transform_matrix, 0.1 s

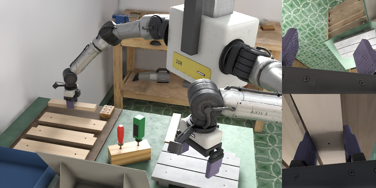R 284 -694 68, 0 0 -100, -74 -67 0, 43. L 461 410 521, 0 0 -100, 0 -100 0, 94. Base. Camera 979 856 1088, -53 -69 -50, -80 60 2
right matrix: 0.673 -0.740 0.004 0.284 -0.740 -0.673 -0.004 -0.694 0.006 0.000 -1.000 0.068; gripper: 0.043
left matrix: 1.000 0.000 0.000 0.461 0.000 -1.000 -0.001 0.410 0.000 0.001 -1.000 0.521; gripper: 0.094
base: 0.000 0.000 0.000

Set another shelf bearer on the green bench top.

right matrix: 0.762 -0.647 -0.001 0.266 -0.647 -0.762 0.004 -0.672 -0.004 -0.002 -1.000 0.086; gripper: 0.033
left matrix: 1.000 0.000 0.000 0.461 0.000 -1.000 0.000 0.410 0.000 0.000 -1.000 0.521
